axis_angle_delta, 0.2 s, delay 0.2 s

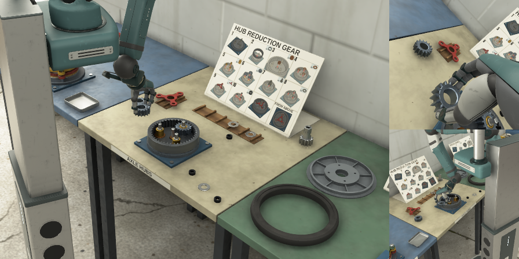R 303 216 106, -4 6 -100, 84 54 0, 47, tips 16 15 124, 23 78 125, 7 77 125. Base. Camera -263 -1368 1084, 37 76 -54, 91 -42 3

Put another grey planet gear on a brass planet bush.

position: 3.6 -9.4 1.5; rotation: -0.06 -0.03 -1.00 16.8; gripper: 3.2; thumb: 0.1 1.4 -0.2; index: 0.0 -0.8 -0.1; middle: 0.0 -0.6 -0.2
base: 0.0 0.0 0.0
